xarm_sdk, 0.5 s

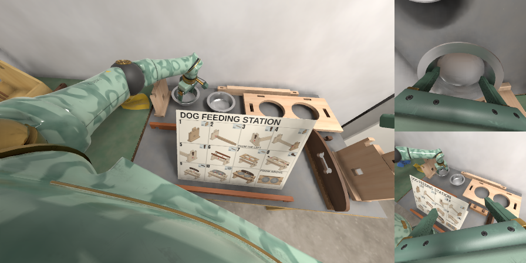R 413 -221 420, 47 59 -66, 84 -52 13, 110. L 613 335 52, 4 25 -97, -99 17 1, 92. Base. Camera 124 30 574, 48 23 -84, 43 -90 0
right.set_servo_cartesian([412.7, -220.6, 420.4, 168.5, -47.9, 66.7])
right.set_gripper_position(850)
left.set_servo_cartesian([613.1, 334.9, 52.1, 179.6, 14.8, -100.0])
left.set_gripper_position(711)
base.move(0.0, 0.0, 0.0)

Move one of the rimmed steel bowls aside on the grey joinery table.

right.set_servo_cartesian([412.3, -220.4, 420.5, 168.5, -47.9, 66.7])
left.set_servo_cartesian([613.1, 334.5, 81.9, 179.5, 14.8, -100.0])
left.set_gripper_position(744)
base.move(0.0, -0.2, 0.0)
